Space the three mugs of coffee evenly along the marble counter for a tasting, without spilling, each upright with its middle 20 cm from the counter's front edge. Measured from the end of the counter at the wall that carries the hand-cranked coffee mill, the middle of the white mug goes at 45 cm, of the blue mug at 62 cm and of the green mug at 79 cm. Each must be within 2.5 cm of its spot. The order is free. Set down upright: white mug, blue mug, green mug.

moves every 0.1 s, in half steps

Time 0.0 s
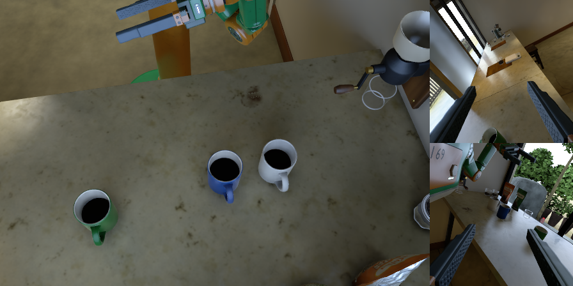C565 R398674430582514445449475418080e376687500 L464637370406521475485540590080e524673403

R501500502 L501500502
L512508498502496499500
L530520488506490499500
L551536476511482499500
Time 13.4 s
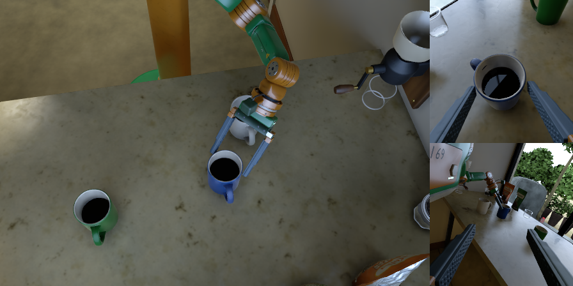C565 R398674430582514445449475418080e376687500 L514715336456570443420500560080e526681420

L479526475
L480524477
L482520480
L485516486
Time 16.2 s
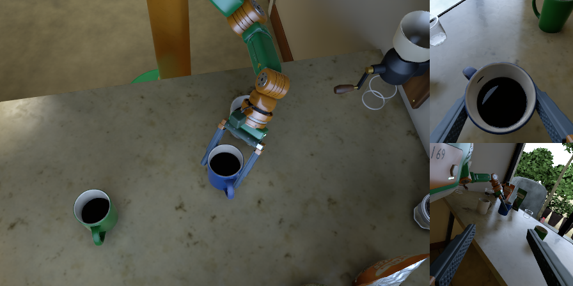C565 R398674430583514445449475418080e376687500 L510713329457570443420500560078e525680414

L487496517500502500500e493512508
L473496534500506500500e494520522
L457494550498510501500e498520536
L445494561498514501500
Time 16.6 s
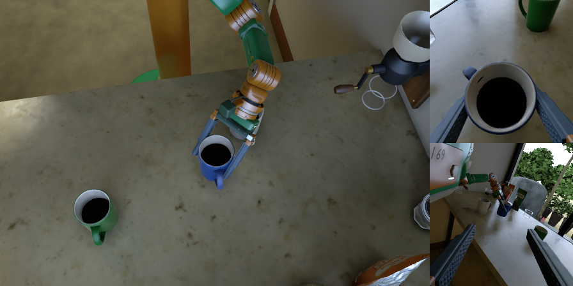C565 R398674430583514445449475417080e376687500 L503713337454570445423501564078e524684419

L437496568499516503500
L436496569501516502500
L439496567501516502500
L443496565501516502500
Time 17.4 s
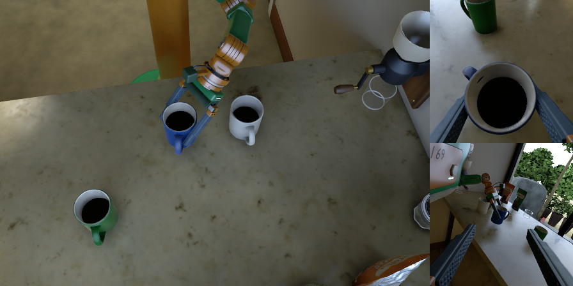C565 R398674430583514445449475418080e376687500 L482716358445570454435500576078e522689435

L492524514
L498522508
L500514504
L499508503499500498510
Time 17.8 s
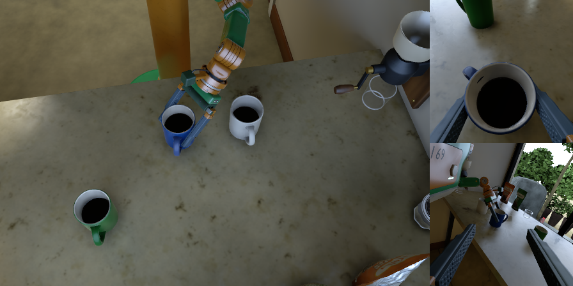C565 R398674430583514445449475418080e376687500 L482721359445570454436500577078e520690437

hold
hold
L501500502
hold
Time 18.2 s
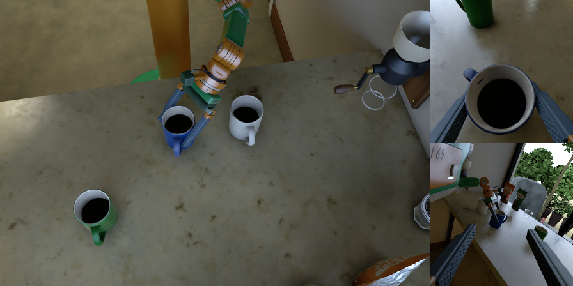C565 R398675430583514445449475418080e376687500 L482721359445570454436500577080e520690438

hold
hold
hold
hold
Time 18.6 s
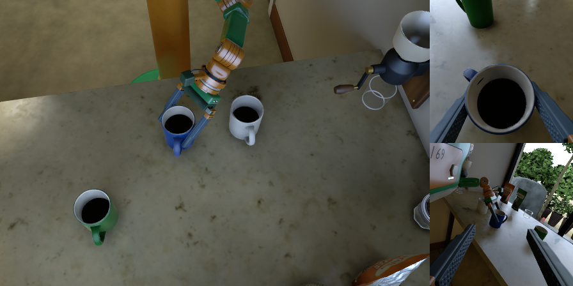C565 R398674430583514445449475418080e376687500 L482721359445570454436500577080e520690437

hold
L500502500
hold
L503500501
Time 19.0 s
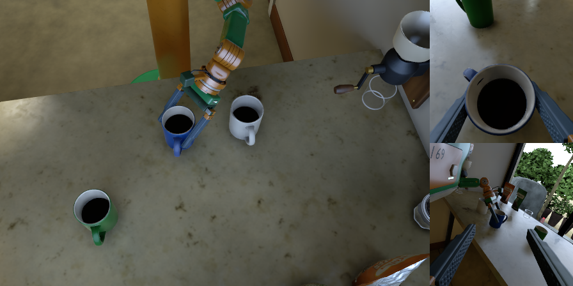C565 R398675430583514445449475418080e376687500 L482721359445570454436500577080e520690437

hold
L501500502
L502498503
L509488508
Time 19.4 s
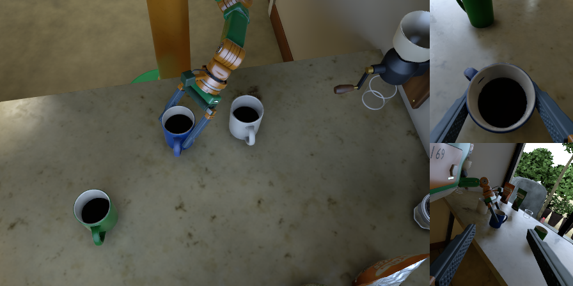C565 R398675430583514445449475418080e376687500 L482721359445570454436500577080e520690438

L519478517
L524470521
L525468523
L530464524e508490518
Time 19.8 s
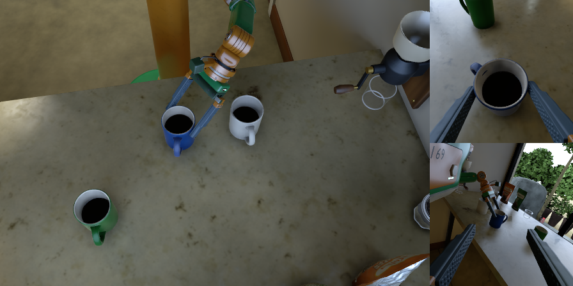C565 R398674430583514445449475418080e376687500 L487714364445570454436500577080e522687441

L534458527
L534454527
L525456520
L500466493500498500500
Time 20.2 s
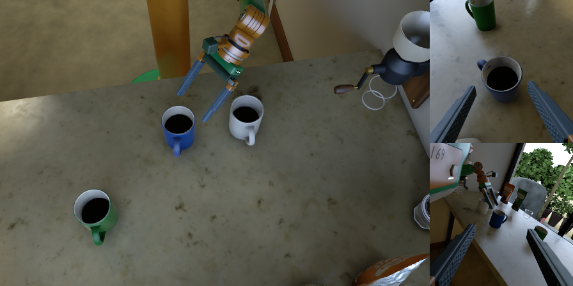C565 R398674430583514445449475418080e376687500 L493705369445570454436500577080e525684444

L471478461500496500500
L449484439499494503500
L436488428499494503500
L431492424498494501500
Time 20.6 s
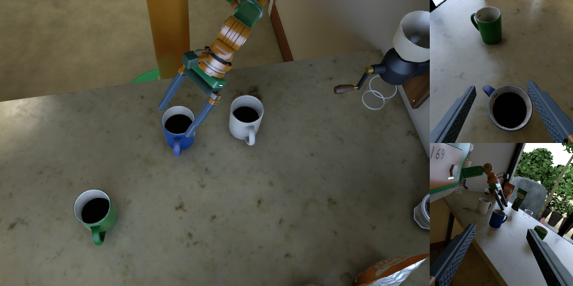C565 R398674430582514445449475418080e376687500 L482702355447570452433499574080e527683431

L430494422498494501500
L429496423498494501500
L428500426498494501500
L428504426497494502500
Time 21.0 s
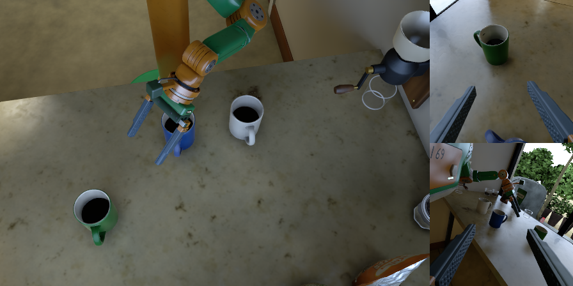C565 R398675430582514445449475418080e376687500 L467702338450570450429499571080e525678411

L431506427497494502500
L437508435498494501500
L444508442
L456506459496498500500
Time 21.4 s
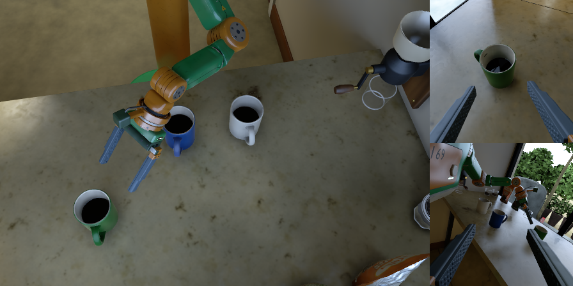C565 R398675430582514445449475418080e376687500 L455704324452570448426499567080e514676396

L471504473496498500500
L486502487
hold
hold
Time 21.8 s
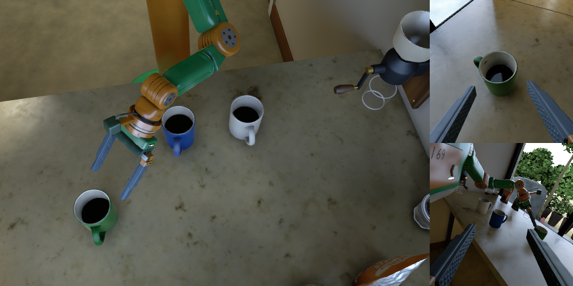C565 R398674430583514445449475418080e376687500 L452705321452569446426500567080e509677394

L492510491
L484524477
L475536468
L470542464
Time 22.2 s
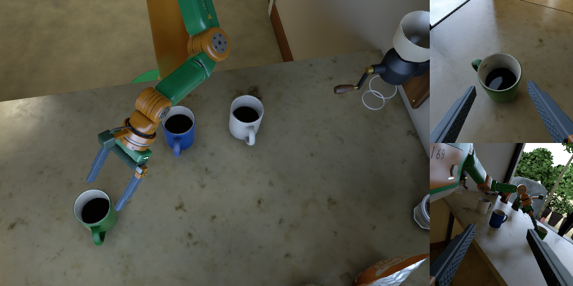C565 R398675430582514445449475418080e376687500 L448711315452569447426500567080e504679392

L470538468
L474530475
L479526480
L479526480
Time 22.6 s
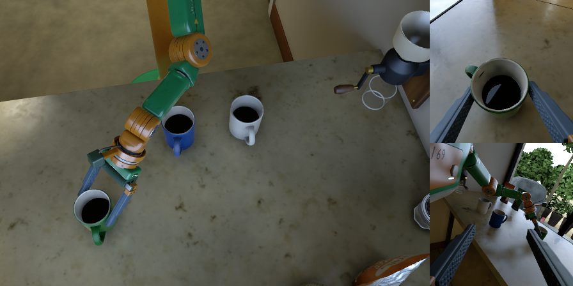C565 R398674430582514445449475418080e376687501 L443718309452569446425500567080e494679389

L483522482
L486518487
L492512493499500498500
L496506498
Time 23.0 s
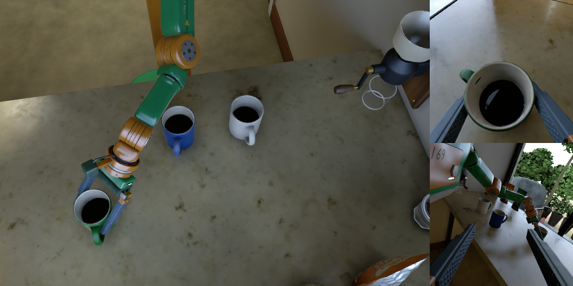C565 R398675430583514445449475418080e376687500 L441721306452570446425500566080e487677387

hold
hold
hold
L501498502500500500460
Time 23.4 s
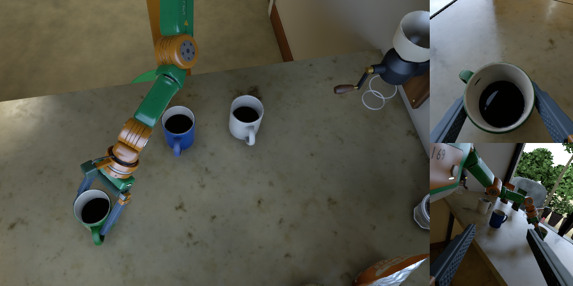C565 R398674430583514445449475418080e376687500 L441722306452570446425500566079e487677387

L501498502500500500460
L499498503500500500490
L499498503500500500490
L499490503500500500490
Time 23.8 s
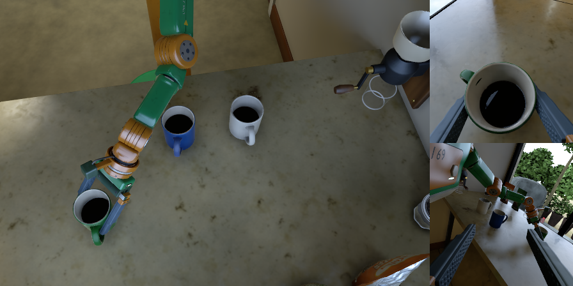C565 R398674430583514445449475418080e376687500 L441722306452570446425500566077e486676386

L501474502
L501460502
L502460503
L503470505
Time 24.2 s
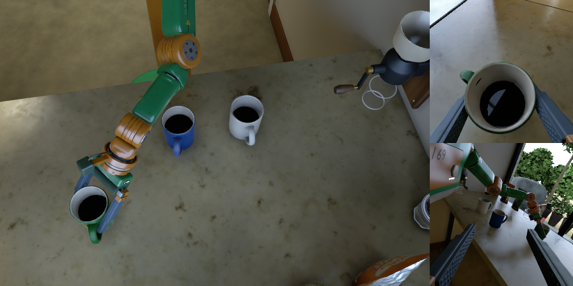C565 R398674430583514445449475418080e376687501 L441715306452570447425500566077e488675386

L501484506
hold
hold
hold
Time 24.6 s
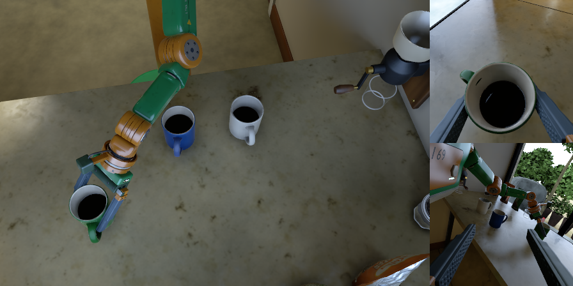C565 R398675430583514445449475418080e376687501 L441714306452570447425500566077e489675386

hold
L500494504
hold
L500494504
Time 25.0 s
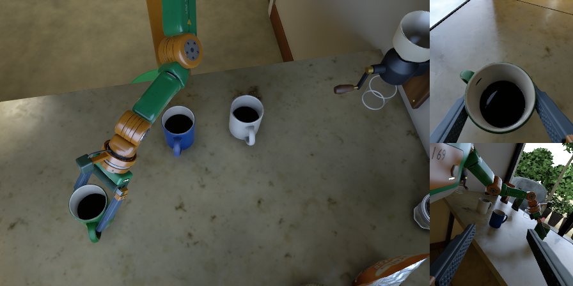C565 R398674430583514445449475418080e376687501 L440714306452570447425500566077e489675386

hold
hold
hold
L500496521498502501500
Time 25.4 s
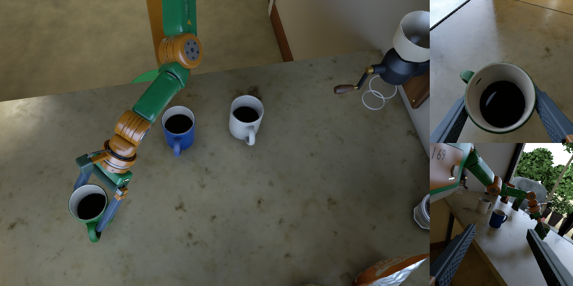C565 R398675430583514445449475418080e376687501 L440714306452570446425500567077e489675386

L502496540498506501500
L503498563501508502500
L502498577501510502500e546528532
L500498585500512500500
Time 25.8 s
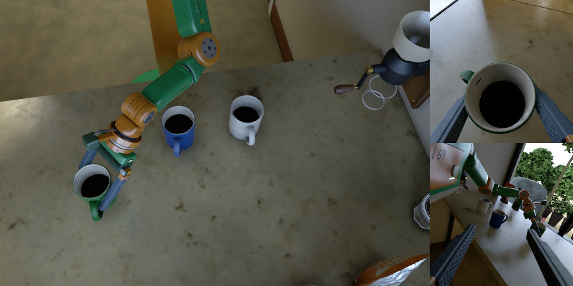C565 R398674430583514445450475417080e376687501 L440714320449569449430500571077e498681391

L501498590500512500500
L501498590501512502500
L500498588501514502500
L501498582503512501500
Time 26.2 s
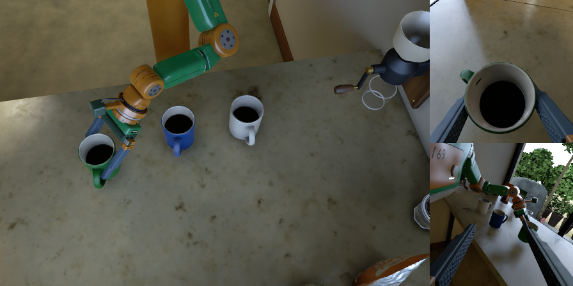C565 R398674430583514445450475417080e376687500 L440714339444569454437500577077e509683399

L501498575502510499500
L501502562500510500500
L500508548501510502500
L501516534
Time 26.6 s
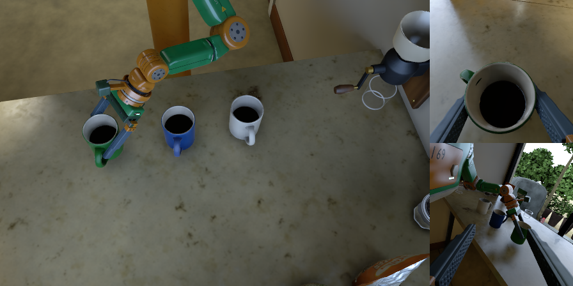C565 R398674430583514445449475417080e376687500 L440716350441569458442500581077e516683405

L500522521
L500524512
L502522508
L503514505
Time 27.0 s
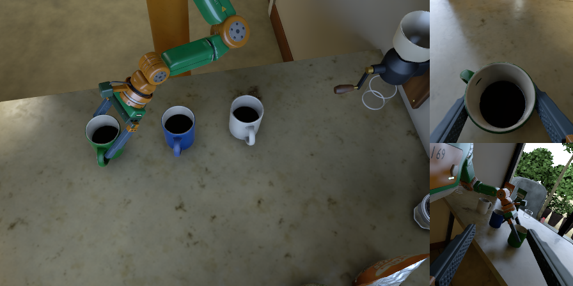C565 R398675430583514445449475418080e376687500 L440721352441569459442499582077e516685407

L502508503499500498510
L501502502
L501498502500500500500
L501500502
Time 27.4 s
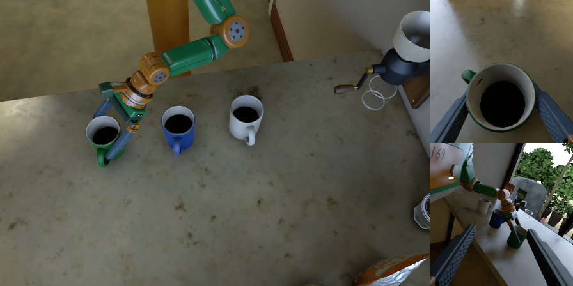C565 R398674430583514445449475418080e376687500 L440721352441569458442500582080e516685408

hold
hold
hold
hold
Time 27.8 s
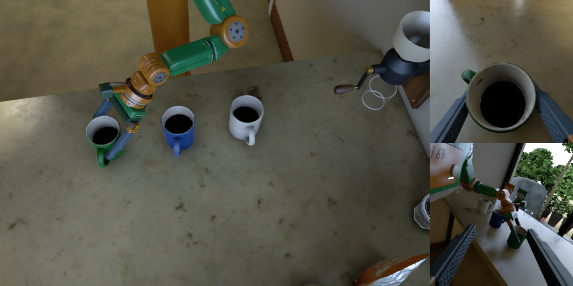C565 R398675430583514445449475418080e376687500 L440722352441570459442500582080e516685408

hold
hold
hold
L502502499
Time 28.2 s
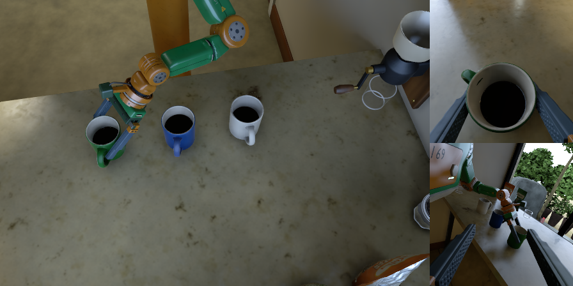C565 R398675430583514445449475418080e376687500 L440722352441570459442500582080e516685408

hold
hold
hold
L511488507
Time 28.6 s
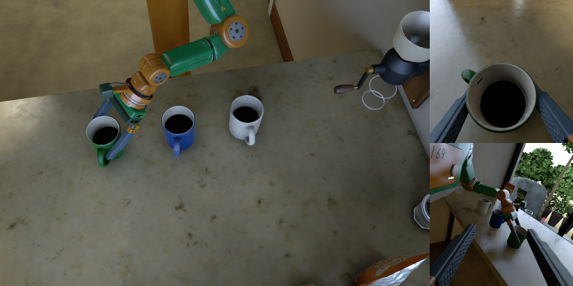C565 R398675430583514445449475418080e376687500 L440722352441570459442500582080e516685408

L522474515
L530470520
L532466521
L536460523500498500500
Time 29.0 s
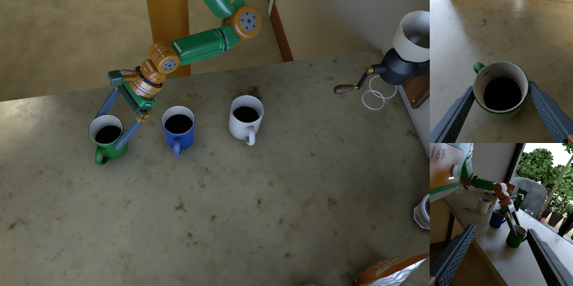C565 R398674430583513445449475418080e376687500 L446715357441570459442500582080e522681410

L542454525
L549448525
L555442524e530480540
L560440512e520492539
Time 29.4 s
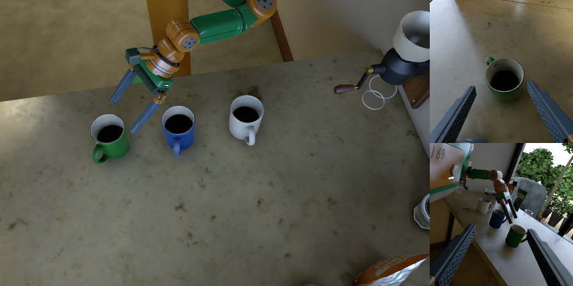C565 R398674430583513445450475417080e376687500 L456703362441569459443500582080e530674416

L558442501500498500500
L545456498
L529472498
L515486498
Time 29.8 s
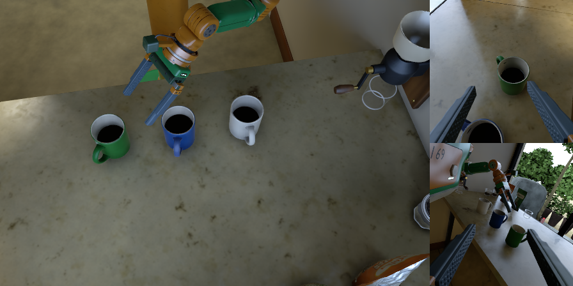C565 R398674430583514445449475418080e376687500 L464694362441569459442500582080e532674421

hold
hold
hold
L492512507500506500500
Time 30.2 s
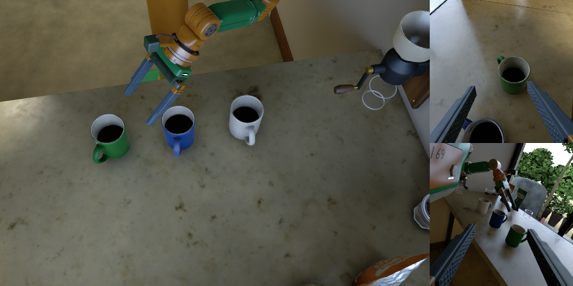C565 R398674430583514445449475418080e376687500 L464694362441569459443500582080e532673421

L483526510500512500500
L477538513500516500500
L477544513499516498500
L484538512500512500500
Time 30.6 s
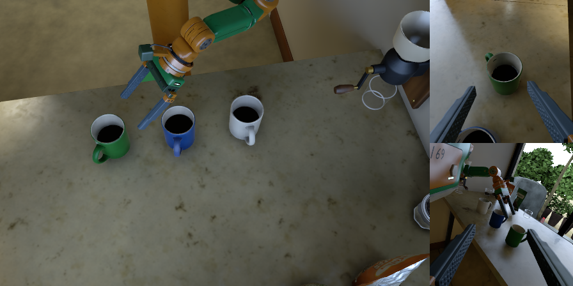C565 R398675430583514445449475418080e376687500 L459703364437570466452500588080e531674421

L489526509500508500500
hold
L499502503
hold
hold
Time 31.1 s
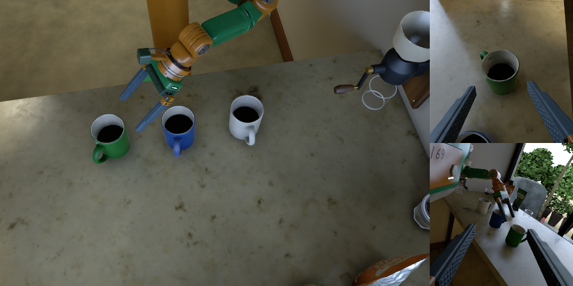C565 R398675430583514445449475418080e376687500 L458705364436570467454500589080e531675421

L488512495
L473524490
L463534484498502501500e488498463
L457540481
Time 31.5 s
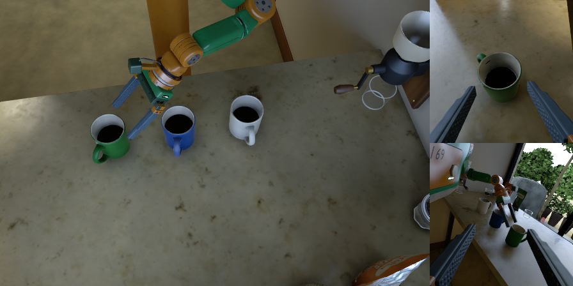C565 R398675430582514445449475418080e376687500 L452711361436570467454500589080e530675416

L461534483
L468526488
L475520493
L478518494
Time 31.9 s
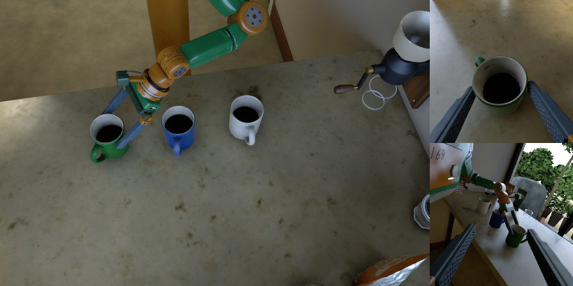C565 R398674430582514445449475418080e376687500 L446717358436569466454501589080e525678410

L478520494
L478520494
L481516495
L484514496
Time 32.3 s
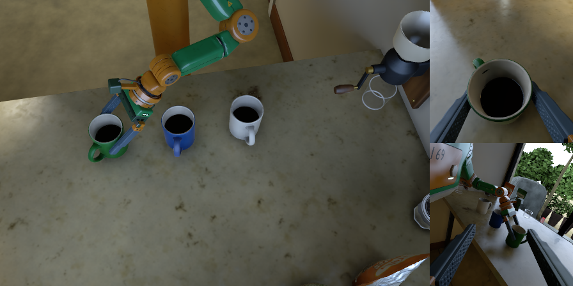C565 R398675430582514445449475418080e376687500 L442721356436569466454501589080e521682408

L487510498500502500500
L491506500
hold
hold
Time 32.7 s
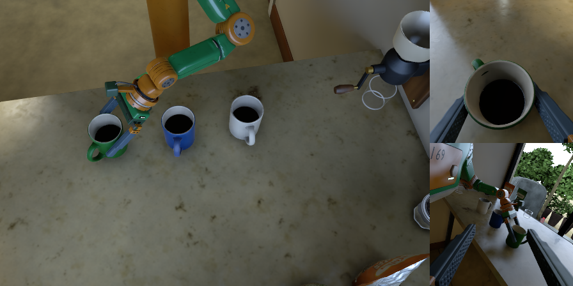C565 R398675430583514445449475418080e376687500 L441722355436569467454501589080e519683407

L501498502500500500460
L501498502500500500460
L499500503500500500460
L501500502500500500490
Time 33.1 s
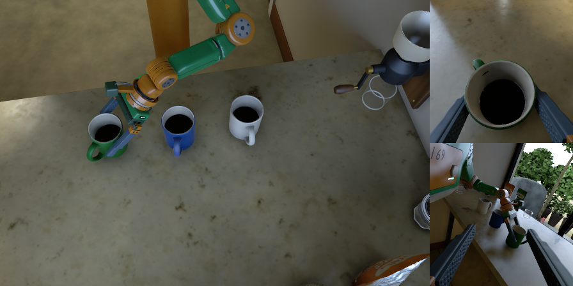C565 R398674430583514445449475418080e376687500 L441722355436569467454501589078e519683407

L501498502500500500490
L501488502500500500490
L501476502
L501472502
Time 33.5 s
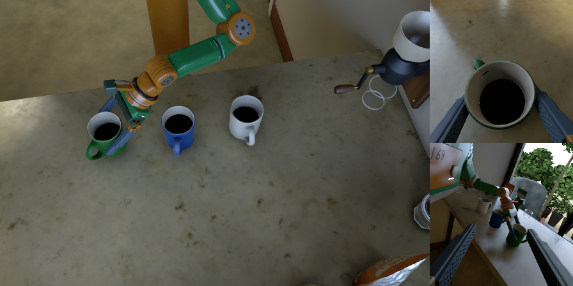C565 R398675430583514445449475418080e376687500 L441719355436570467454500589078e519682407

L501474502
hold
hold
hold
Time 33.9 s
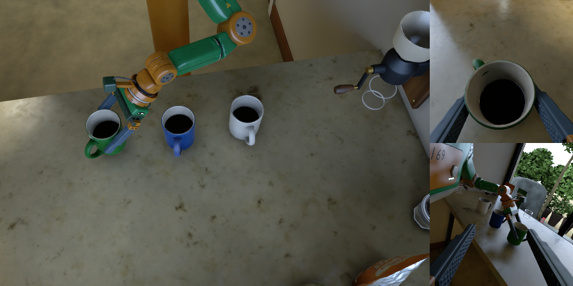C565 R398674430583514445449475418080e376687500 L441717355436570467454500589078e519681406

L502504492
L504512484
L504518486
L501518495
